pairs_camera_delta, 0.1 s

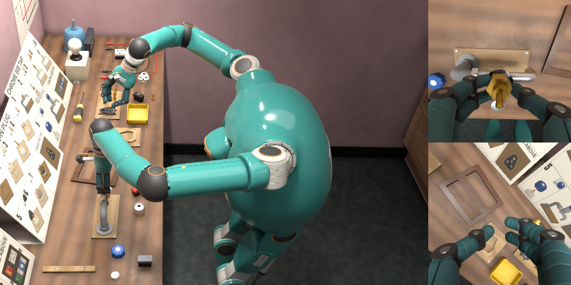R -363 -146 1855, -49 70 51, -72 -66 21, 14, tips 0 -16 145, 12 15 147, -12 15 147. L -351 138 1694, -9 75 66, -5 -67 75, 22, tips 0 22 145, 12 -19 146, -12 -16 146. Base. Camera 1381, 8 -75 -66

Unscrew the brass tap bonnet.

R: position x=+0 y=+0 z=+0 grip=+1 thumb thumb_x=+0 thumb_y=+0 thumb_z=+0 index index_x=+0 index_y=+1 index_z=+0 middle middle_x=+0 middle_y=+1 middle_z=+0 | L: position x=-3 y=+0 z=-2 rotation rx=+2.2 ry=-19.3 rz=-17.1 grip=-15 thumb thumb_x=+0 thumb_y=-19 thumb_z=-7 index index_x=+0 index_y=+14 index_z=-5 middle middle_x=+0 middle_y=+12 middle_z=-5 | base forward=+0 left=+0 turn_left=+0.0
